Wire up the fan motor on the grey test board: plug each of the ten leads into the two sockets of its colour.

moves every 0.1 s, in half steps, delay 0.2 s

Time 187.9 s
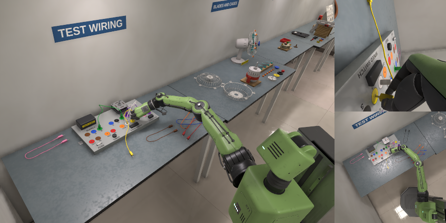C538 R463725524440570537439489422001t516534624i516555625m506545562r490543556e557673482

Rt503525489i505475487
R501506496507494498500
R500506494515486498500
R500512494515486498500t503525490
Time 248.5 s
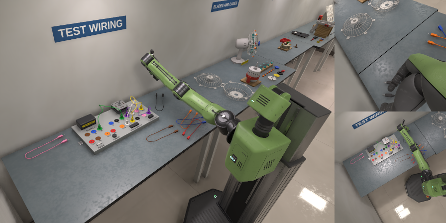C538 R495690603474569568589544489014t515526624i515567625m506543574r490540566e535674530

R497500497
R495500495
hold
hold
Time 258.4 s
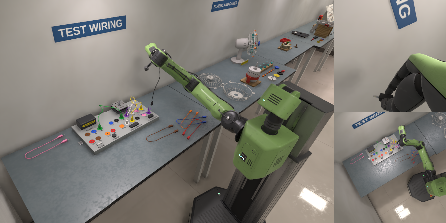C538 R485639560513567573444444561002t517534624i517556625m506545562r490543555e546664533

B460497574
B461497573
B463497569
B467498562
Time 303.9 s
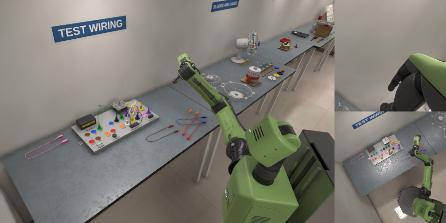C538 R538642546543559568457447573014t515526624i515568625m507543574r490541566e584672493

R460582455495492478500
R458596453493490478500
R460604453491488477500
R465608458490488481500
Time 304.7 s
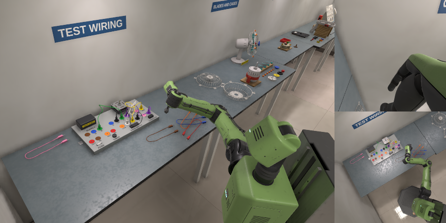C538 R523679529549552570435469569014t515526624i515568625m507543574r490541566e583686491

R492612475478502499500
R493604480477508502500
R492594484476510506500
R490576491480512507500
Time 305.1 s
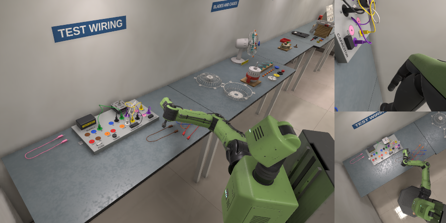C538 R521704523550560562432482572014t515526624i515568625m507543574r490541566e583699487

R488556497484510508500
R492530500
R496508499498502501500
hold
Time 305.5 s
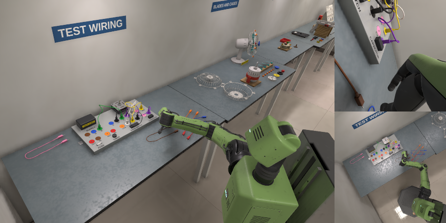C538 R519722521552571548439491579014t515526624i515568625m507543574r490541566e580709482

hold
R500500500
hold
hold
R500498502
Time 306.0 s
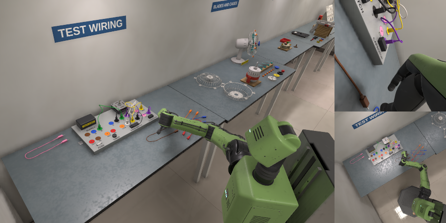C538 R518723521552572547440491580014t515526624i515568625m507543574r490541566e579710482

hold
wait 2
R507518504495506497500
R512538509491510494500
R512550511491508494500
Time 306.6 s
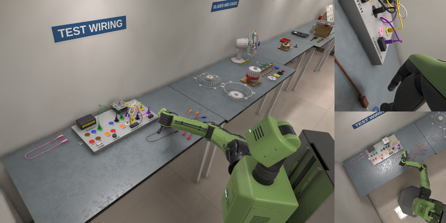C538 R518723521552572547440491580014t515526624i515568625m507543574r490541566e579710482

R512554509493506494500
R509544504495504497500
R503528503
R500514500
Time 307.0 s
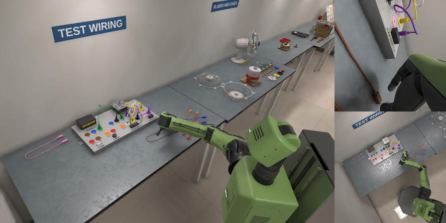C538 R521733523558572539445499584014t515526624i515568625m507543574r490541566e579713480

hold
hold
hold
hold
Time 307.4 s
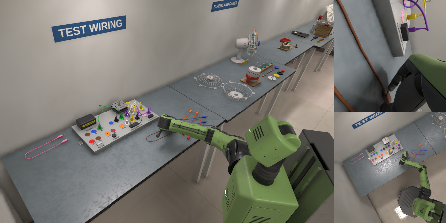C538 R522737523558572538446500584014t515526624i515568625m507543574r490541566e580714479

Rt500504500i500497500
R500500500
Rt500504500i500497500
Rt500504500i500496500
R500500500500498500500
Rt500503500i500496500
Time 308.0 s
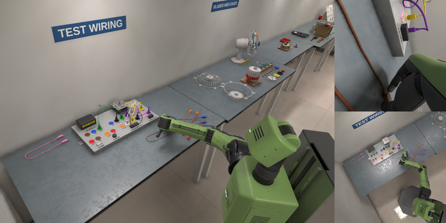C538 R522737523558572538446500584009t515530624i515565625m507543574r490541566e580714479

R500500500500500500500t500504500i501496500
Rt500504500
Rt500504500i501496500
Rt500499500i500496500
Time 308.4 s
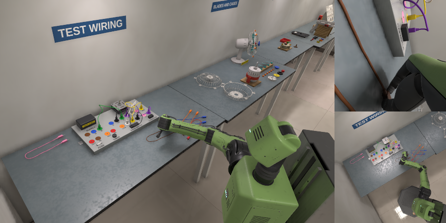C538 R522737523558572538445500584003t515534624i516560625m507543574r490541566e580714479

Rt500505498i500495498
Rt501516494i502485494m500500497r500500498
Rt502521492i503484493r500500497
Rt502512496i502491497m500500497
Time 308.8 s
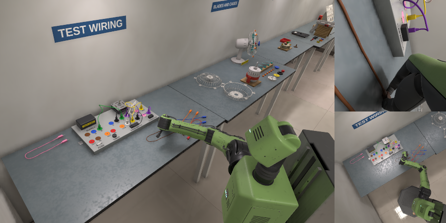C538 R522737523558572538445500584001t515535624i516558625m507543574r490541566e580714479

Rm500500497r500500497
Rm500500497r500500497
Rm500500497
R498500500m500500497r500501497
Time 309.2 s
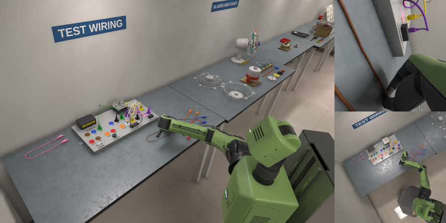C538 R522737523558572538445500584000t515536624i516558625m507543570r490541562e580714479

hold
Rm500500497r500501497
hold
R500496500m500500497r500501498
R496474499503498503500
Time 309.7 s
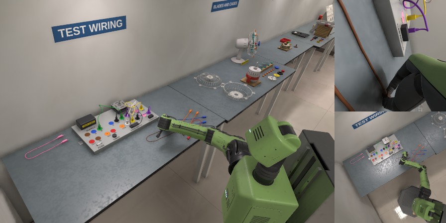C538 R522737523558572538445500584000t515536624i517558625m507544566r490542558e580714479

R492446498509496504500
R487416495515492508500m500501499r500501499
R482394491517490513500
R479386486518488517500
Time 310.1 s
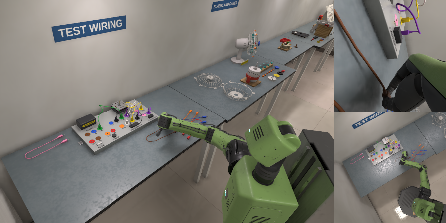C538 R521732523556572541444496583000t515537624i517559625m507544564r490543556e579712480

R476382480519486521500
R474382473519484523500
R475384469518484527500t502512496i501488496
R478386466517484531500t502515495i501486494
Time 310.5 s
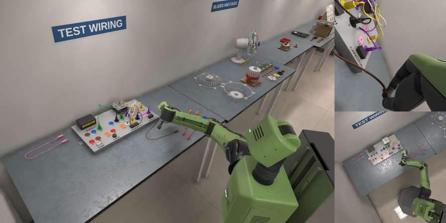C538 R515707521542571556438478575000t515537624i517559625m507545563r490543556e578703485

R480386464515484532500t502517494i502483493
R483386461512484536500t503520492i504481492
R484388457511484540500t503523491i504479491
R485392453510482544500t504525489i504477489
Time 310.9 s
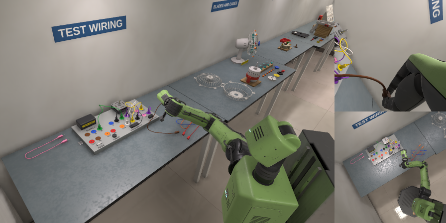C538 R509682514518570569437455563000t515537624i516558625m507545563r490543556e575696487

R484394449507480547500i502476488
R481400442504476548500i504476489
R475408434502474550500
R465424425495470546500
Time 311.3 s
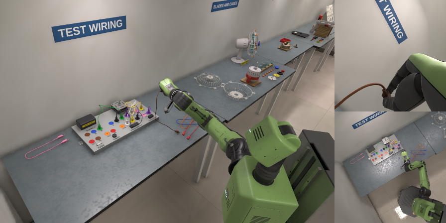C538 R504657504486566573449432552000t515537623i517558625m507545563r490543556e567693486

R454442419489466543500
R441466415484464539500
R433484413478464532500
R429494410473464524500
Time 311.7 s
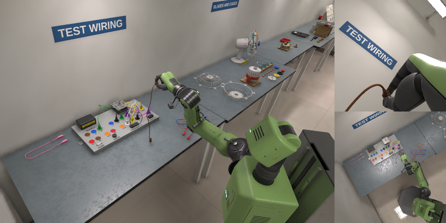C538 R495640487448557563465418545000t515537624i516558625m507545563r490543556e550694480

R426500409472464520500t504517493i503483493
R426504408471466518500t504514495i503486495m500501499
R428506410470468513500t504516494i503484494
R428504408468468511500t503515495i503485495
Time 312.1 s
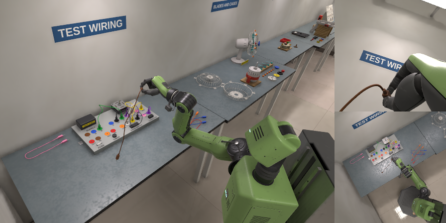C538 R479637466423553535468420552000t515537624i516558625m507545563r490543556e532700463

R427504406469470509500t502511497i501488496
R429504404470470505500t502510497i501490496
R431504405468472502500t502512496i501489496
R433502403468472502500t502511496i501491496
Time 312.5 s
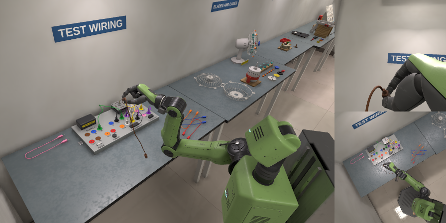C538 R463638445414550502461431561000t516536624i517558625m507546562r490543556e519704443

R434502399471474501500t502514495i501488495m500500501
R436506400472474497500t503517494i502485494
R436512400472476495500t503519493i503482493
R437530412473480491500t504521491i504480491
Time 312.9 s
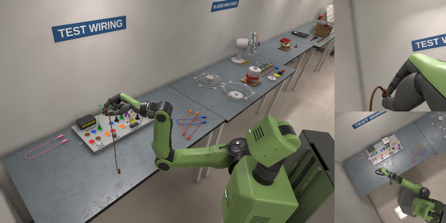C538 R448639423416546473448445566000t516536624i516558625m507546562r490543556e512704423

R437552431475486484500t503523490i504477490
R441578465481494479500t504524489i504476489
R447596497487502476500
R458604529491508477500t505520492i501478491
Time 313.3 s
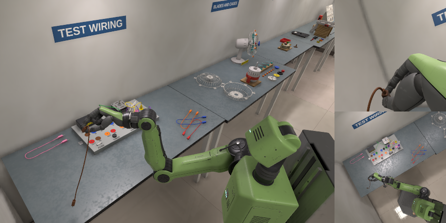C538 R434646403425545452435464567000t515538623i520558625m507546563r490543556e510704408

R466600553493512478500t504513496i502487495m500500499
R472592571497516479500t504509497i501490496
R479582585500518484500i498490496
R484572597499520485500
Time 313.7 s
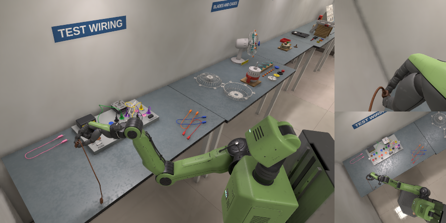C538 R424668407431554451433481572000t515537624i519558625m507546563r490543556e514710410

R489562602501520488500t501511497m500500501
R492552609502522492500
R492546614501522494500
R496540616501522494500
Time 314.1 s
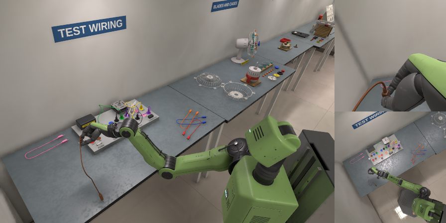C538 R420684428432561460443489581001t517536624i516558625m507546562r490543556e517713422

R500536615501522496500t501512496i502488496
R502538616500522498500t501510496i502490496
R503544614499522498500
R505558604497520495500t501512496i502488496
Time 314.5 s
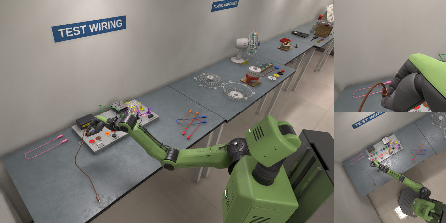C538 R419694453429564473457490590000t517537624i516559625m507545563r490543556e521713435

R507570588496518493500t500512496
R507576564494514492500t501515495i502486495
R504574540493510494500t500510497i501490497
R503562521495506495500
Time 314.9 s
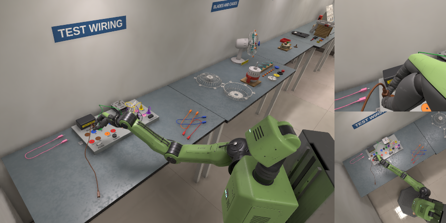C538 R419707476428567482470494595000t517537624i516559625m507546563r490543556e525713444

R504546509495504495500
R501522502i502489496
hold
hold
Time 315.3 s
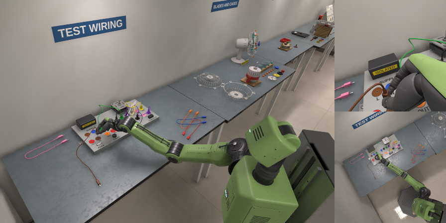C538 R420721481430569482475499597001t516537624i516559625m507546563r490543556e527714445

hold
hold
R502508500
R504516501
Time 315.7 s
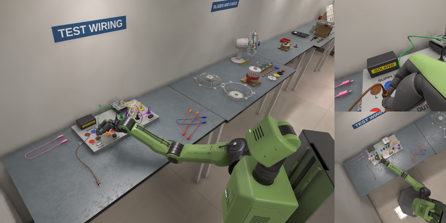C538 R420721481430569482475500597001t516536624i516558625m507546563r490543556e527714445

R502516500
R500510500
R500508500
R500508500
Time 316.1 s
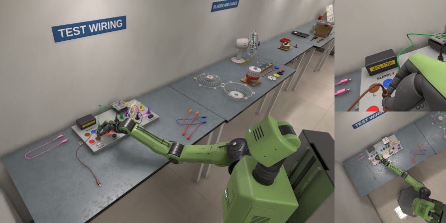C538 R420724482430569482475500597001t516536624i516558625m507546563r490543556e528715445

R500508500
R500506498
R500506498
R500506498
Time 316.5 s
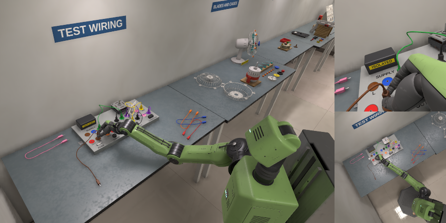C538 R420726482430569482475500597001t516536624i516558625m507546563r490543556e528716445

R500506500t501512496i502489496
Rt501515495i502486495
Rt501518493i502484493
Rt501520492i503481492
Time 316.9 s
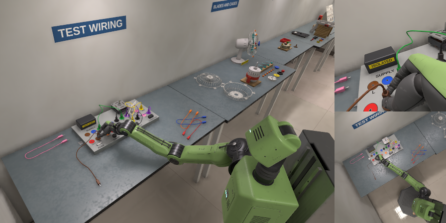C538 R420726482430569482475500597001t516536624i516558625m507546563r490543556e528716445

Rt502524490i504477490
R498504500500498498500t502525489i504476489
hold
R498506500500498498500
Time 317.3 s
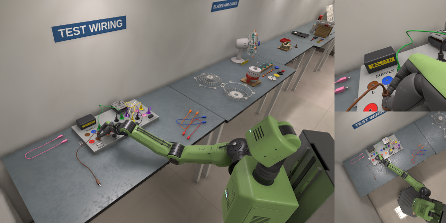C538 R420726482430569482475500597000t516537624i517558625m507546563r490543556e528716445

R498510501502498499500
R500514502
R500520500500500498500
R500526502
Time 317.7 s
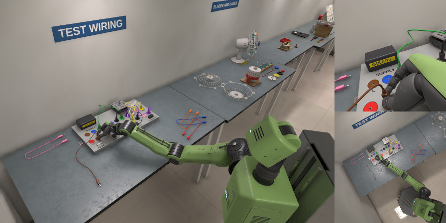C538 R420727481431570482474499596000t516538624i519558625m507546563r490543556e528716445

R500528502
R498528500
R499522498t502523490i501476488
R500522498
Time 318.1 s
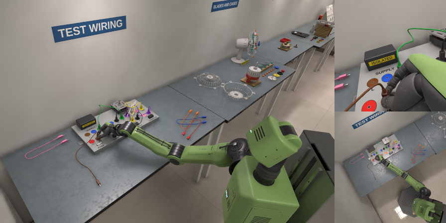C538 R420729481430570482473498596000t516538623i519558625m507546563r490543556e528717445

R502522499
R502524500
R501524502499500496500
hold
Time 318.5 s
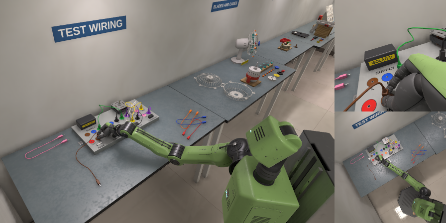C538 R420729481430569482473498596000t517539623i518559625m507546563r490543556e529717445

hold
R500512500500500498500t501511496i500487495
R500500500500500500500t499500500i500499500
R500500500t500498500i500501500
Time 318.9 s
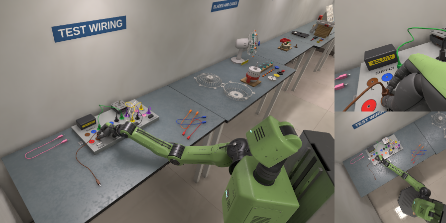C538 R420729481430569482473498596000t517539623i518559625m507546563r490543556e529717445

R500500500t500498500i501502500
Rt501497500i501503500
R502496500t500492500i500506500m500499503r500499502
R510488502500502500500t499492501i498506500m500499506r500499505
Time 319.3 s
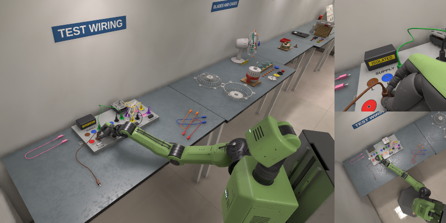C538 R420729481430569482473498596002t516536623i518562625m507546563r490543556e529717445

R521476505502502500500i497503500r500499505
R535448509508502502500t499496501m499500506r500499505
R545426511512502503500t499498500m499499505r500499505
R533430508514500503500r500499504
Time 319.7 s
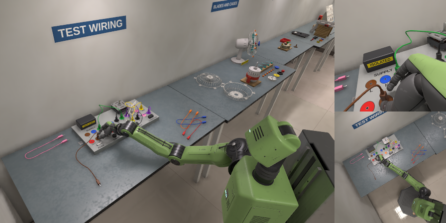C538 R422726482430569483474497597012t516529624i517567625m507544568r490542560e531718446

R514448503512498503500m500500503r500499503
R504466501508498502500m500500502r500499502
R504474501505498503500
R501476504504500507500
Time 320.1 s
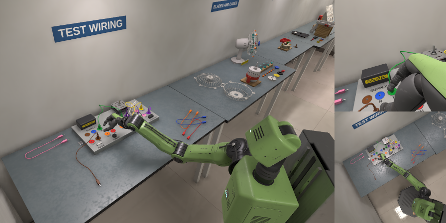C538 R429712484428569490475488596014t515527624i516567625m506543573r490541565e534719450

R501472513504500509500i499500500
R506446534510502517500
R515420557518504527500
R529418567525502531500
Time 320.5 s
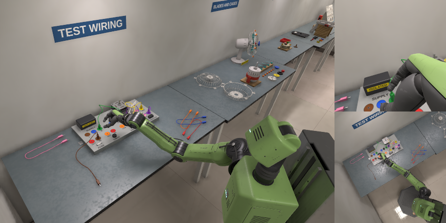C538 R430706485425566492475483595014t515527624i516567625m506543574r490540566e534718451

R542430564530500530500
R545446550531496526500
R543460533530492522500
R537476517525490516500
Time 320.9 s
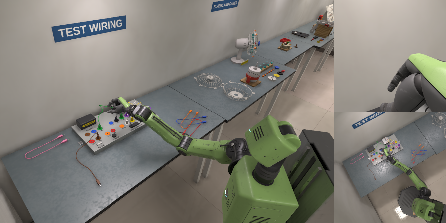C538 R435689499413549503482462591014t515527624i515567625m506543574r490540566e542716462

R532490506522488512500
R527502492520484509500
R525514482521480507500
R525522475519476507500
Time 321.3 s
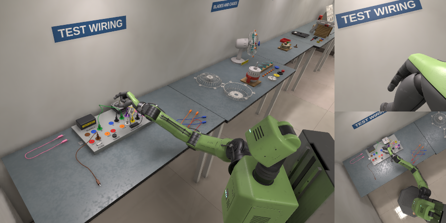C538 R443683504407536505482442580014t515527624i515567625m506543574r490540566e556716471

R526526471516474504500
R526526469514474503500
R528524472514474501500
R529522476512474501500
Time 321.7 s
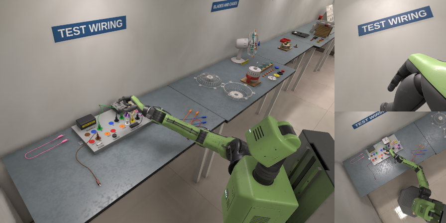C538 R449687498405532494472431567014t515527624i515567625m506543574r490540566e569715476

R532518479513472499500
R533514483513472499500
R532510487511474497500
R533506492512474495500
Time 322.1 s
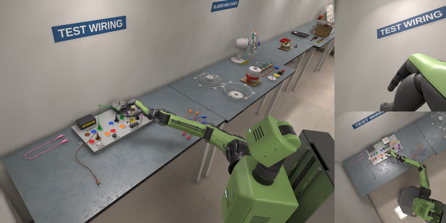C538 R455691492408533478461424552014t515527624i515567625m506543574r490540566e579710481

R534504494512474495500
R537500499510474492500
R539498501511472490500
R546496505512470486500
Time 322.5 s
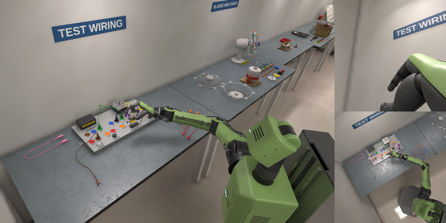C538 R462693490415538463449422536014t515527624i515567625m506543574r490540566e586701486

R553494509511466482500
R561490511511462474500
R571488511512460468500
R573486512510460461500
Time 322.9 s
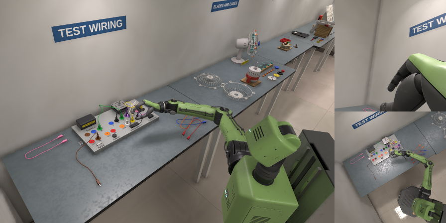C538 R473693490430549449435425517014t515527624i515567625m506543574r490540566e590685491

R573488512507464456500
R567490511505468456500
R560492507503472455500
R547492503501480461500
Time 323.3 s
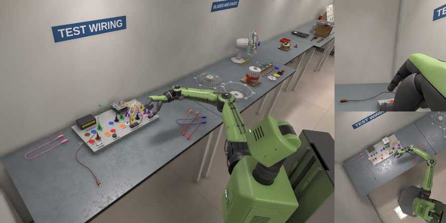C538 R490691493463568437416446491014t515527624i515567625m506543574r490540566e588662493

R534494502501486469500
R520498503500492482500
hold
hold
